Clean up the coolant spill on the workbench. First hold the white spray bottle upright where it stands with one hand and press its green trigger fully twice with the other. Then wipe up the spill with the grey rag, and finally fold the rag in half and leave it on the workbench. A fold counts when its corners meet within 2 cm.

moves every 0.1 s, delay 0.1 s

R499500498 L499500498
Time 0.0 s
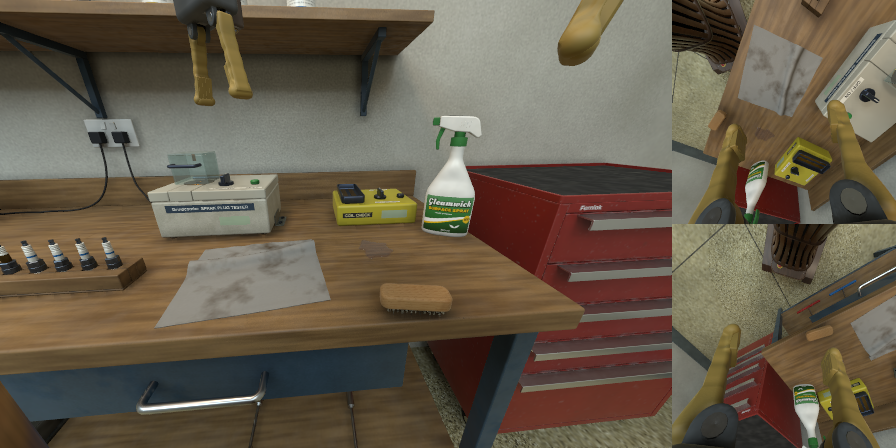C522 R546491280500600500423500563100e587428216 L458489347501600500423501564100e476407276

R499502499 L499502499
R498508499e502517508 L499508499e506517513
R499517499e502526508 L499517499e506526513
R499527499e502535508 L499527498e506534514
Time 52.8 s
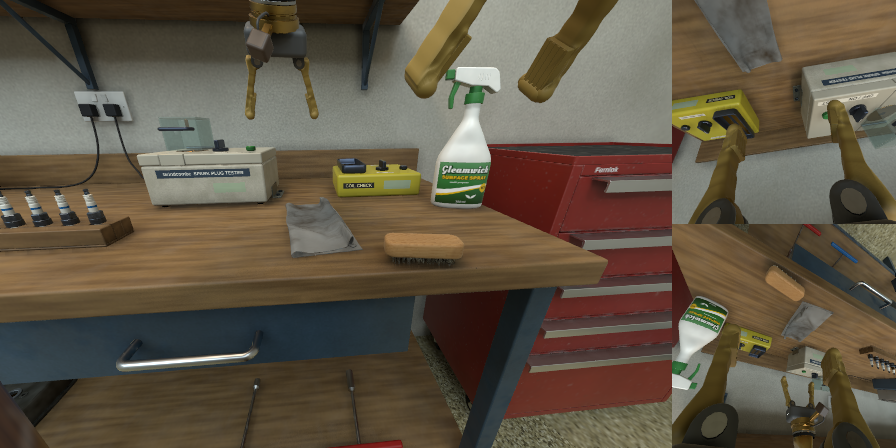C522 R530493305481580557405500468100e597451224 L476493371490588546402500478100e436407290

R498499499 L498498499
hold
hold
R498499499
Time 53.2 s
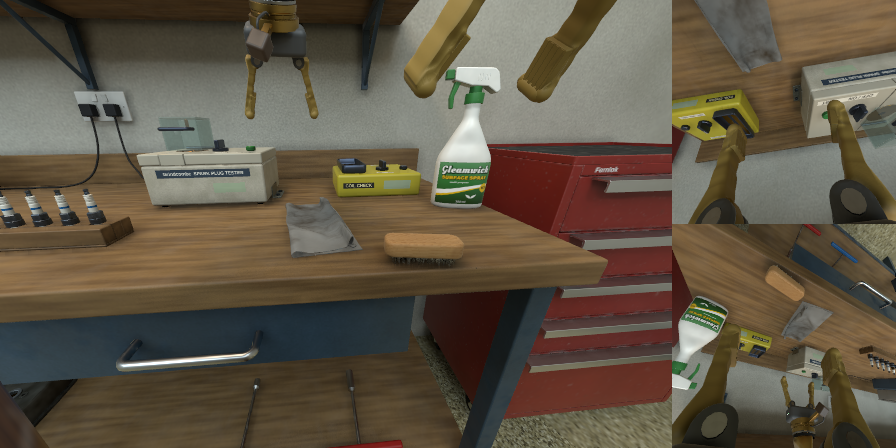C522 R530493305481580557405500468100e597451224 L475493371490588546402500478100e436407290

hold
hold
hold
hold
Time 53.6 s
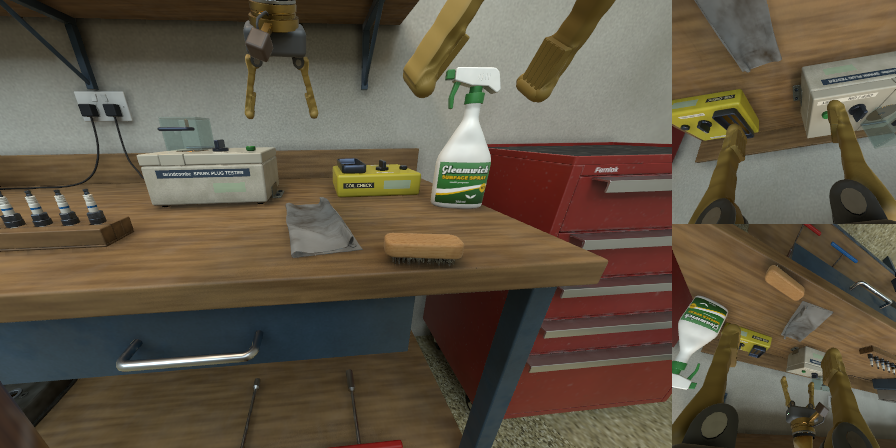C522 R530492305481580557405500468100e597451224 L475493371490588546402500478100e436407290

hold
hold
hold
hold
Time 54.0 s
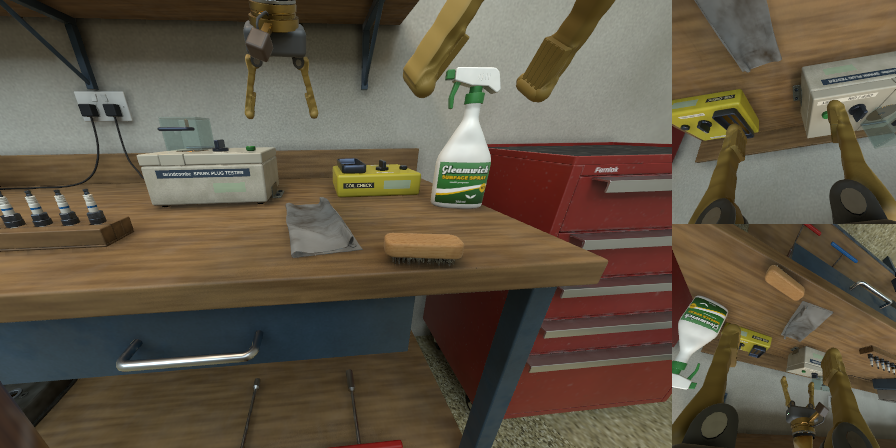C522 R530492305481580557405500468100e597451224 L475493371490588546402500478100e436407290

hold
hold
hold
hold
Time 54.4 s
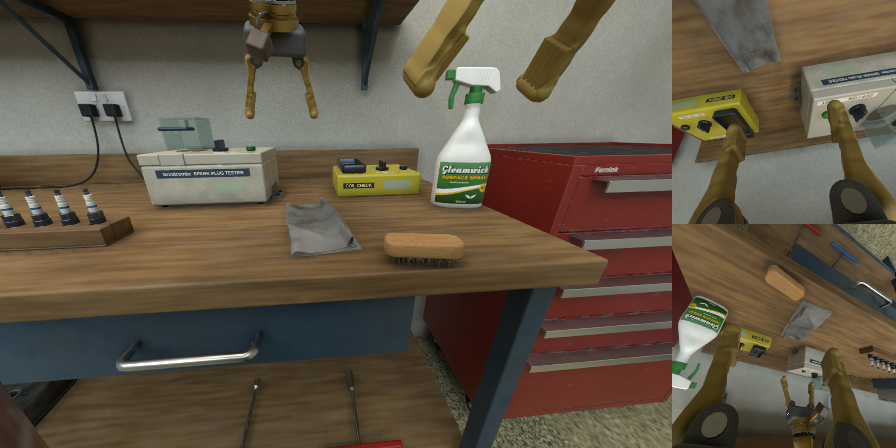C522 R530492305481580557405500468100e597451224 L475493371490588546402500478100e436407290

hold
hold
hold
hold
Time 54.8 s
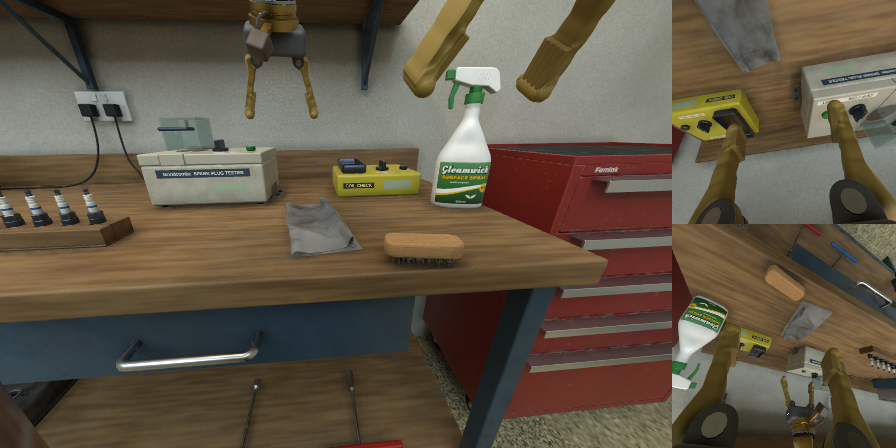C522 R530492305481580557405500468100e597451224 L475493371490588546402500478100e436407290

done
